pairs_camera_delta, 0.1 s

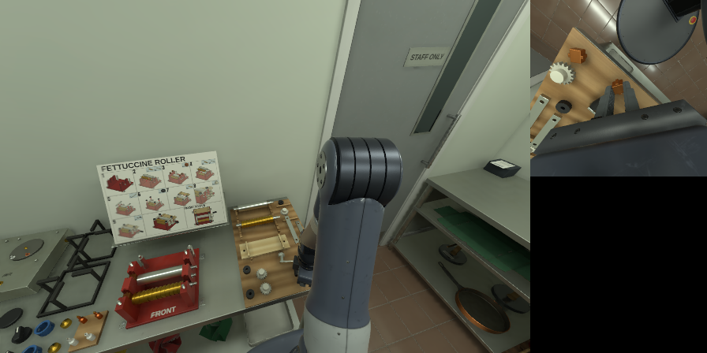R 137 369 685, 0 80 59, -27 57 -77, 19. Base. Camera 749, 0 -81 -59

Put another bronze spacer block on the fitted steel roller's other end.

position x=-16 y=-18 z=-12 rotation rx=+0.0 ry=-5.1 rz=-3.8 grip=-10 | base forward=+0 left=+0 turn_left=+0.0
